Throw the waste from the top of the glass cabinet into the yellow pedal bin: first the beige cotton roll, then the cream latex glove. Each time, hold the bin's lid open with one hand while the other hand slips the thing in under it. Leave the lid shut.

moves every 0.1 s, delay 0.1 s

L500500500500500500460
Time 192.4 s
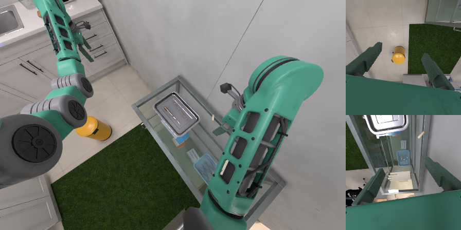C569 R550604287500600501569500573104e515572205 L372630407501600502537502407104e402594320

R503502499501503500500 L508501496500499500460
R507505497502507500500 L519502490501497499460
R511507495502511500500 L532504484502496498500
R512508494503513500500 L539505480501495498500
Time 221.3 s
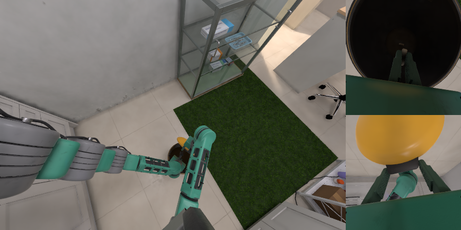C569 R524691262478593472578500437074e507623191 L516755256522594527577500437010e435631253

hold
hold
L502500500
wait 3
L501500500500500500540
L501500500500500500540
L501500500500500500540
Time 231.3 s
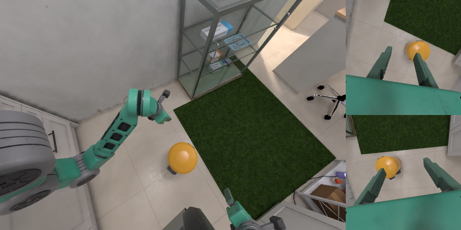C569 R564635214527594521561501421098e481620150 L492635307527594521561500421054e410622244

R500471500e502476501 L500471500e503476502
R500472500e502475501 L500472500e502475501
R500476500e500475500 L500475500e500475500
R500476500e500475500 L500476500e500475500
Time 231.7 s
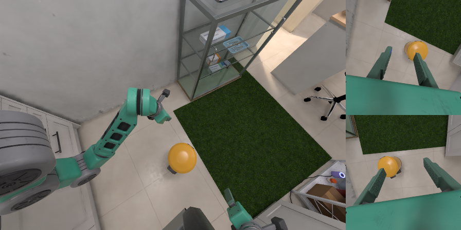C569 R564634214527594521561501421098e481620150 L492633307527594521561500421054e411622245

R500475500e500475500 L500476500e500475500
R500475500e500475500 L500475500e500475500
R500475500e500475500 L500475500e500475500
R500475500e500475500 L500475500e500475500
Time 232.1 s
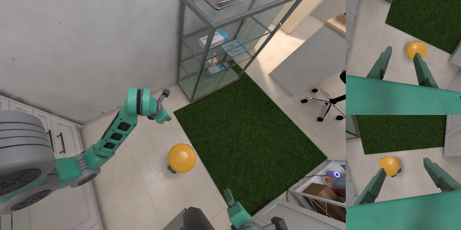C569 R564634214527594521561501421098e481621151 L492634307527594521561500421054e411623245

R500475500e500475500 L500475500e500475500
R500477500e500475499 L500476500e500475500
R500476500e500475500 L500476500e500475500
R500476500e500475500 L500476500e500475500
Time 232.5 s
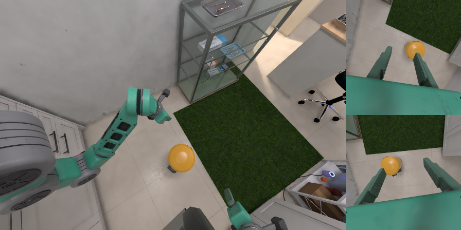C569 R564634214527594521561500421098e481620150 L492633307527594521561500421054e411622245

R500475500e500475500 L500476500e500475500
R500475500e500475500 L500475500e500475500
R500476500e500475500 L500476500e500476500
R500477500e500476500 L500476500e500476500
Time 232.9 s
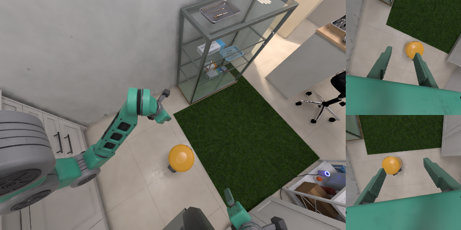C569 R564634214527594521561501421098e481620150 L492634307527594521561500421054e411622245

R500476500e500476500 L500476500e500476500
R500475500e501476500 L500476500e500476500
R500476500e500476500 L500476500e500476500
R500476500e500476500 L500476500e500476500
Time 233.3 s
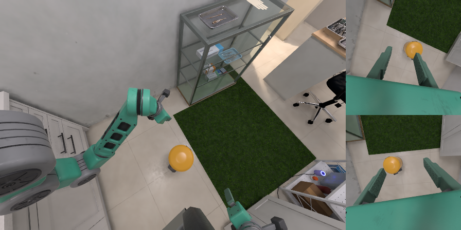C569 R564634214527594521561501421098e481620150 L492634307527594521561500421054e411622245

R500476500e500476500 L500477500e500476500
R500477500e500476500 L500477500e500476500
R500479500e499476499 L500478500e499476499
R500483500e498477498 L500482500e498477498
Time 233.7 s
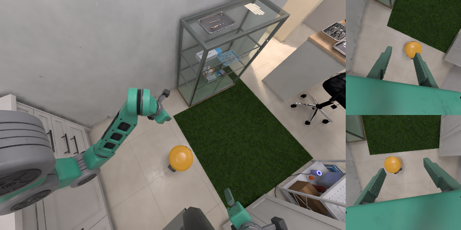C569 R564634214527594521561501421098e481621150 L492634307527594521561500421054e411623245

R499488500e498483498 L500488500e498483498
R500493500e499491499 L500493500e499491499
R500497500 L500497500
hold
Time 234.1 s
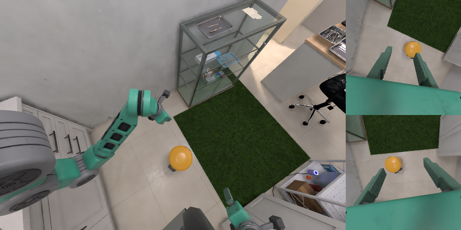C569 R564635214527594521561501421098e481621150 L492635307527594521561500421054e410623244

hold
B501500500
B504501500
B508502500
B512503500
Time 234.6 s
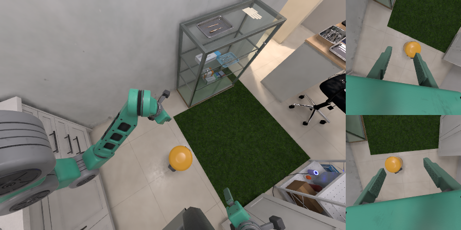C569 R564635214527594521561500421098e481621150 L492635307527594521561500421054e410623244

B516503500
B520504500
B525506500
B529507500
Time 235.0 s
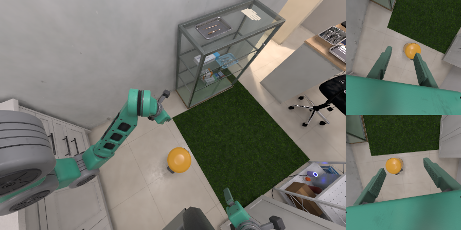C569 R564635214527594521561500421098e481621150 L492635307527594521561500421054e410623244

B533508499
B537508499
B540509500
B544510500
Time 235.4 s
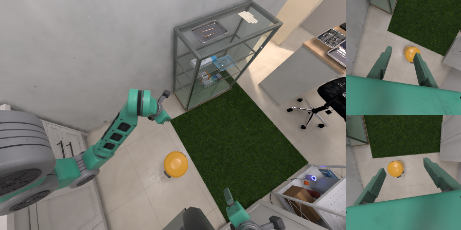C569 R564635214527594521561501421098e481621150 L492635307527594521561500421054e410623244

B547511500
B551511499
B553512499
B557513499
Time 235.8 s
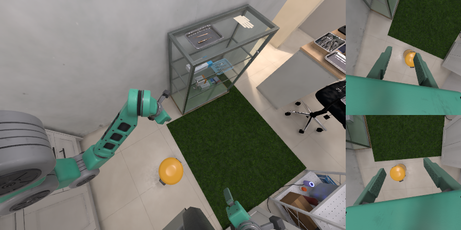C569 R564635214527594521561501421098e482621152 L492635307527594521561500421054e412623247

B560514500
B562514500
B565514500
B566515499
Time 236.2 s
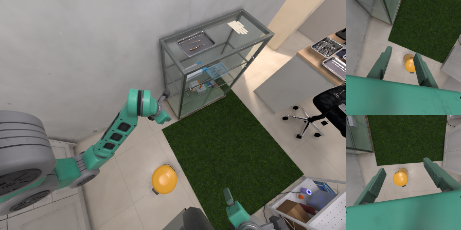C569 R564635214527594521561501421098e481621150 L492635307527594521561500421054e410623244

B568515499
B570516499
B571516500
B573517499
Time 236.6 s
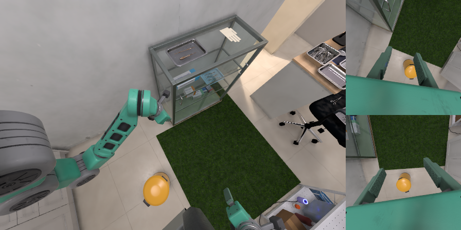C569 R564635214527594521561501421098e481621150 L492635307527594521561500421054e410623244

B574517499
B575517499
B575517500
B575517500
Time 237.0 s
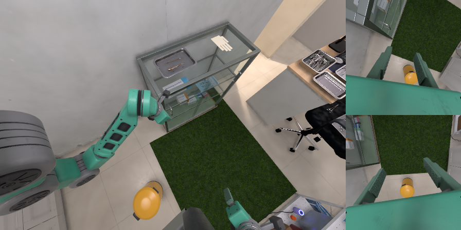C569 R564635214527594521561501421098e481621150 L492635307527594521561500421054e410623244

B574517499
B575517499
B575517499
B574516500
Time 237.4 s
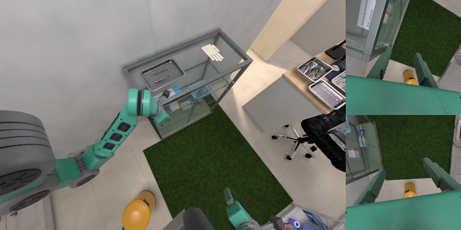C569 R564635214527594521561501421098e481621150 L492635307527594521561500421054e410623244

B573516499
B571516499
B570516499
B568516500
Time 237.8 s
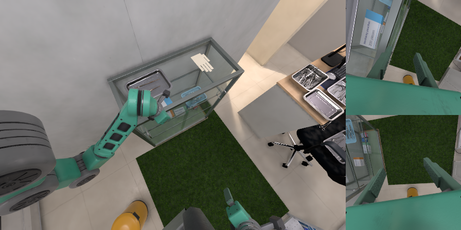C569 R564635214527594521561501421098e481621150 L492635307527594521561500421054e410623244

B566515500
B564514500
B561514499
B559514499
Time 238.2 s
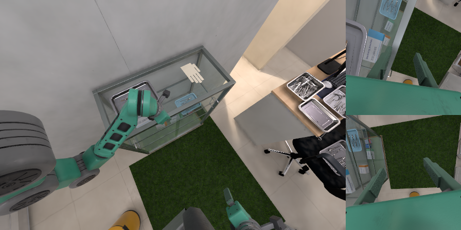C569 R564635214527594521561501421098e480621150 L492635307527594521561500421054e410623244

B556513499
B553512500
B550511500
B546510500
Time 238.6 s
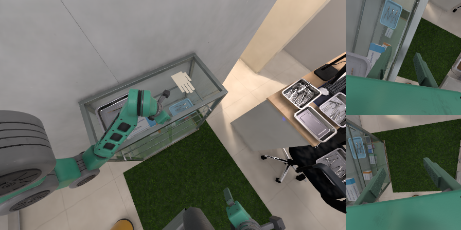C569 R564635214527594521561500421098e482621152 L492635307527594521561500421054e412623246

B542510499
B539509499
B536508500
B532507500
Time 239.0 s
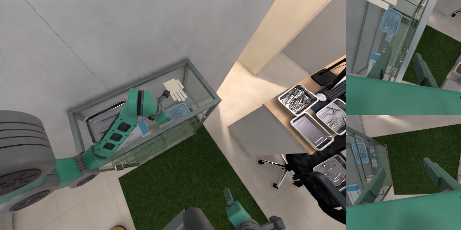C569 R564635214527594521561501421098e482621151 L492635307527594521561500421054e411623246

B528506500
B524505500
B519505500
B515504500
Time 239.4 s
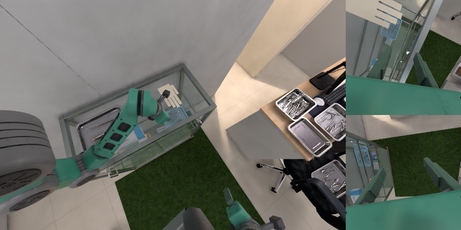C569 R564635214527594521561501421098e481621151 L492635307527594521561500421054e410623245

B511503500
B507501500
hold
hold
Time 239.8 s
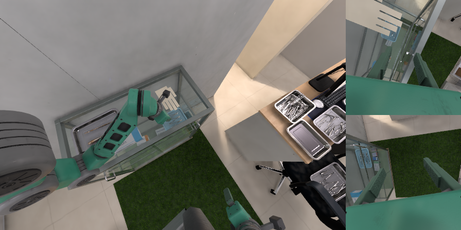C569 R564635214527594521561501421098e481621150 L492635307527594521561500421054e410623244

hold
hold
L500500501
L500501508500497500500
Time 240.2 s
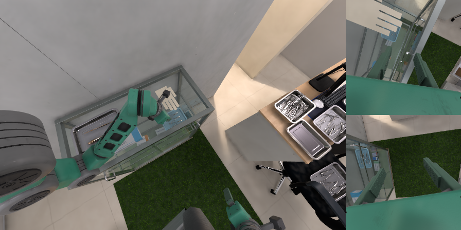C569 R564635214527594521561501421098e481621150 L492635307527594521561500421054e410623244

L501502516500493500500
L502503528500487500500
L502505536500484500500
L502505543500481500500
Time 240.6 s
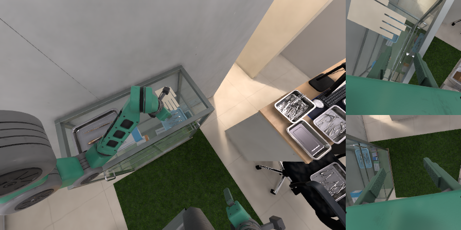C569 R564635214527594521561501421098e481621150 L492636313525594523567500426054e413623246

L501506544500480500500
L502505543500480500500
L501505540501482500500
L501504532501486500500
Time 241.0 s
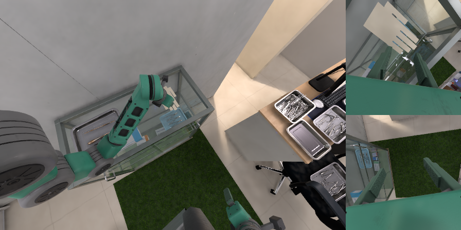C569 R564635214527594521561501421098e481621150 L493638331518594529586500449054e425625256

L500503522501490500500
L500501511500495500500
L500500504
hold
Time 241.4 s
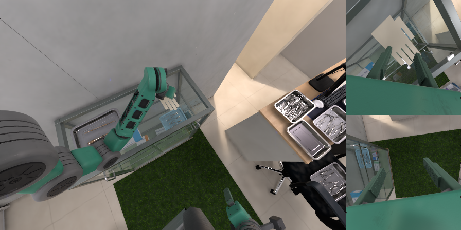C569 R564635214527594521561501421098e481621150 L493639339514594531591500459054e428625259

hold
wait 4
L499500499
hold
hold
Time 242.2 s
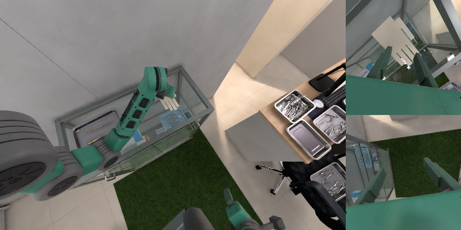C569 R564635214527594521561501421098e481621150 L493639339514594531591500459054e428625259

hold
L498507507500498500500
L495515514500497500500
L490525522500495500500
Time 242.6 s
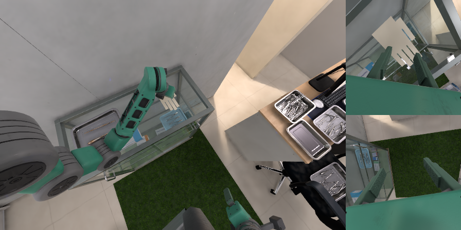C569 R564635214527594521561501421098e481621150 L493641341514594531592500460054e428625259

L488530526500494500500
L489531523500494500500
L493527517501496500500
L496521509501498500500
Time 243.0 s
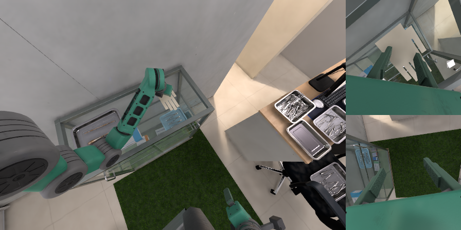C569 R564635214527594521561501421098e481621150 L488653350511594532594500467054e428627260

L498516503
hold
L499505499
hold
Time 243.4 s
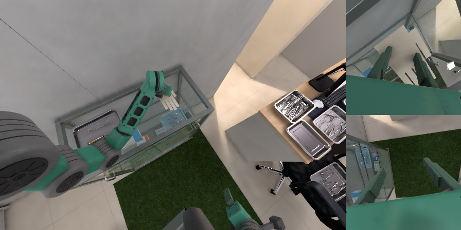C569 R564635214527594521561501421098e481621150 L488656351511594533595500468054e427627259

hold
L500505499499500500490
L500504500499500500490
L500505500499500500490
L499506500
L500507500500500500490
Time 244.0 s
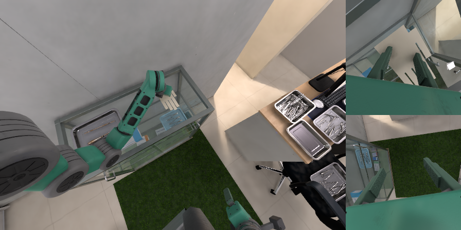C569 R564635214527594521561501421098e481621150 L488656352511594533595500468048e428627259

L500507500500500500490
L500508499499500500490
L499509499499500500490
L499508498499500500490
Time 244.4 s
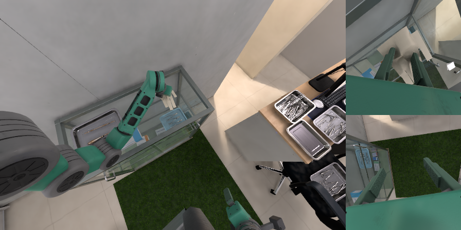C569 R564635214527594521561501421098e481621150 L488656352511594533595500468036e428627259

L499507498499500500490
L500506498499500500490
L500505498499500500490
L500505498499500500491
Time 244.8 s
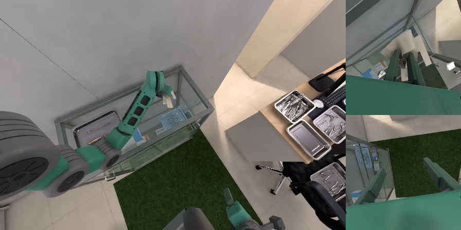C569 R564635214527594521561501421098e481621150 L488657352511594533595500468015e427628259

L500504499500500500494
L500503499
L500502499500500500495
hold
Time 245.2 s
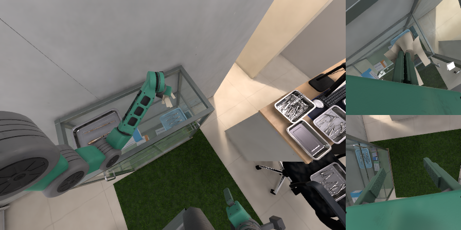C569 R564635214527594521561501421098e481621150 L488658352511594533595500468003e427628259

hold
L499493498
L499483498
L499469498
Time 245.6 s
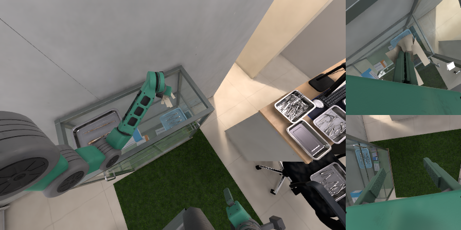C569 R564635214527594521561501421098e481621150 L488656352511594533595500468001e428627259

L499460497500501500500
L500455490500504500500
L501456482499507500500
L502461471499511501500
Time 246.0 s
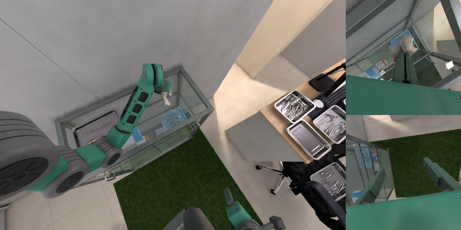C569 R564635214527594521561501421098e481621150 L488643350512594533594500466001e429626261

L503467462500514501500
L505475454500517500500
L505480451499519500500
L505483450499520500500
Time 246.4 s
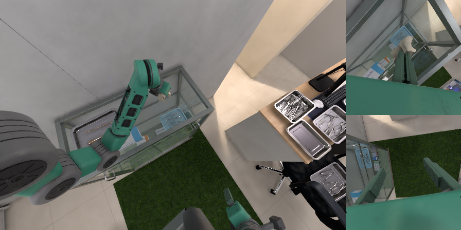C569 R564635214527594521561501421098e481621150 L489630337517594531587500451001e427623258

L505484450499520501500
L504485452499519501500
L504486456499517500500
L503490466499513500500
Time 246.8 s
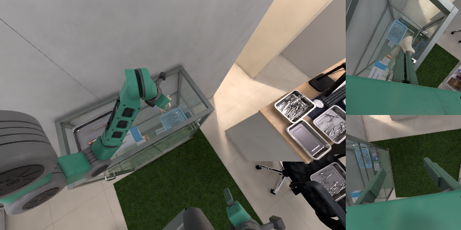C569 R564635214527594521561501421098e481621150 L491622316524594524569500428001e418620250

L502493476499509500500
L502496487500505500500
L501499495
L500501499500501500500
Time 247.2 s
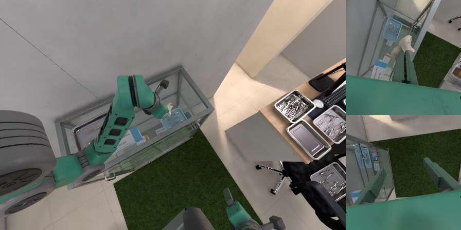C569 R564635214527594521561501421098e481621150 L492620307527594521561500421001e416619249

hold
L500500500
hold
hold
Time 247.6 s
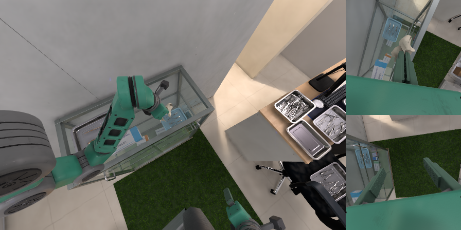C569 R564635214527594521561501421098e481621150 L492620307527594521561500421001e416619249

hold
hold
hold
B499500500
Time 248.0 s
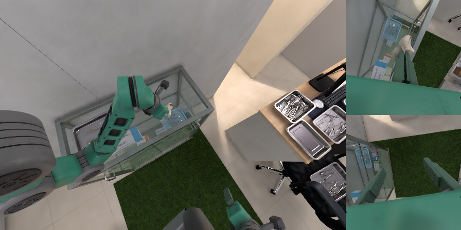C569 R564635214527594521561501421098e481621150 L492620307527594521561500421001e416619249

B496499500
B492498500
B488497500
B484496500
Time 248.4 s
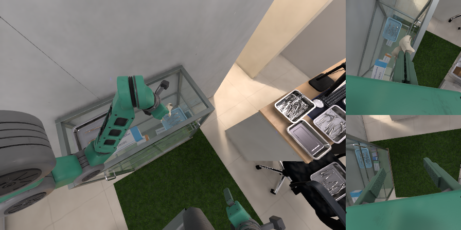C569 R564635214527594521561501421098e480621149 L492620307527594521561500421001e415619248

B480495500
B475495500
B471494500
B468493500
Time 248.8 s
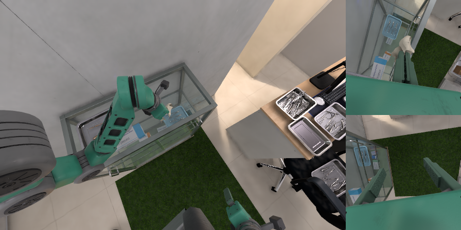C569 R564635214527594521561500421098e479621149 L492620307527594521561500421001e415619247

B464491500
B460490500
B456490500
B453490500
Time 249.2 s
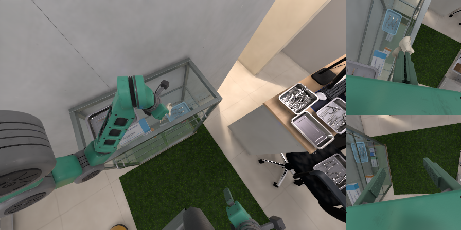C569 R564635214527594521561500421098e481621150 L492620307527594521561500421001e416619249

B450489500
B447487500
B443486500
B440486500
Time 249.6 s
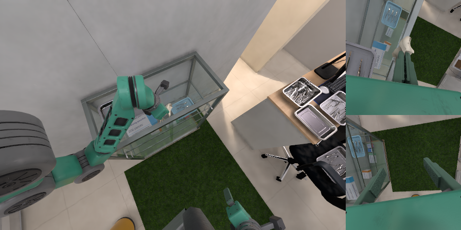C569 R564635214527594521561501421098e481621150 L492620307527594521561500421001e416619249

B438486500
B435485500
B433485500
B431484500
